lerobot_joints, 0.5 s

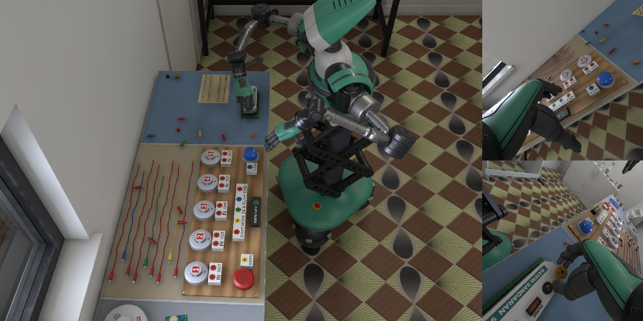R joints 92 52 -86 115 107 -60 -37, 410 -53 69, 0 0 -100, -7 100 0, 31, tips 16 25 124, 24 71 125, 7 71 125, -10 41 60, -22 40 54. L joints 101 110 -61 129 105 -77 7, 359 375 245, 0 0 -100, -97 26 0, 96, tips 15 12 123, 21 -106 124, 4 -106 125, -13 -107 122, -28 -104 102. Torso joints 222. Base. Camera 708 1504 1563, -10 -63 -77, -98 20 -4
{"right_j1.pos": 91.8, "right_j2.pos": 51.9, "right_j3.pos": -85.9, "right_j4.pos": 114.7, "right_j5.pos": 106.7, "right_j6.pos": -59.8, "right_j7.pos": -36.8, "right_grip.pos": 33, "right_thumb_x.pos": 15.6, "right_thumb_y.pos": 24.9, "right_thumb_z.pos": 124.1, "right_index_x.pos": 24.0, "right_index_y.pos": 71.1, "right_index_z.pos": 124.9, "right_middle_x.pos": 6.6, "right_middle_y.pos": 71.2, "right_middle_z.pos": 125.2, "right_ring_x.pos": -9.6, "right_ring_y.pos": 40.8, "right_ring_z.pos": 60.4, "right_little_x.pos": -21.8, "right_little_y.pos": 40.2, "right_little_z.pos": 54.4, "left_j1.pos": 100.6, "left_j2.pos": 110.0, "left_j3.pos": -61.1, "left_j4.pos": 128.6, "left_j5.pos": 104.8, "left_j6.pos": -77.2, "left_j7.pos": 7.3, "left_grip.pos": 100, "left_thumb_x.pos": 15.1, "left_thumb_y.pos": 12.0, "left_thumb_z.pos": 123.1, "left_index_x.pos": 21.1, "left_index_y.pos": -105.7, "left_index_z.pos": 124.2, "left_middle_x.pos": 4.0, "left_middle_y.pos": -106.2, "left_middle_z.pos": 125.3, "left_ring_x.pos": -12.5, "left_ring_y.pos": -106.9, "left_ring_z.pos": 121.5, "left_little_x.pos": -28.1, "left_little_y.pos": -104.4, "left_little_z.pos": 102.2, "t1.pos": 221.6, "forward.pos": 0.0, "left.pos": 0.0, "turn_left.pos": 0.0}

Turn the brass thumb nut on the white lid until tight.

{"right_j1.pos": 93.6, "right_j2.pos": 29.9, "right_j3.pos": -86.6, "right_j4.pos": 89.4, "right_j5.pos": 121.9, "right_j6.pos": -96.4, "right_j7.pos": -96.2, "right_grip.pos": 32, "right_thumb_x.pos": 15.5, "right_thumb_y.pos": 24.3, "right_thumb_z.pos": 124.2, "right_index_x.pos": 24.2, "right_index_y.pos": 69.5, "right_index_z.pos": 124.9, "right_middle_x.pos": 6.6, "right_middle_y.pos": 70.4, "right_middle_z.pos": 125.1, "right_ring_x.pos": -9.6, "right_ring_y.pos": 40.5, "right_ring_z.pos": 65.8, "right_little_x.pos": -21.6, "right_little_y.pos": 39.6, "right_little_z.pos": 58.4, "left_j1.pos": 100.7, "left_j2.pos": 109.9, "left_j3.pos": -60.8, "left_j4.pos": 128.5, "left_j5.pos": 105.0, "left_j6.pos": -77.5, "left_j7.pos": 7.3, "left_grip.pos": 100, "left_thumb_x.pos": 15.1, "left_thumb_y.pos": 12.0, "left_thumb_z.pos": 123.1, "left_index_x.pos": 21.1, "left_index_y.pos": -105.7, "left_index_z.pos": 124.2, "left_middle_x.pos": 4.0, "left_middle_y.pos": -106.2, "left_middle_z.pos": 125.3, "left_ring_x.pos": -12.5, "left_ring_y.pos": -106.9, "left_ring_z.pos": 121.5, "left_little_x.pos": -28.1, "left_little_y.pos": -104.4, "left_little_z.pos": 102.2, "t1.pos": 220.2, "forward.pos": 0.1, "left.pos": 0.0, "turn_left.pos": 0.0}
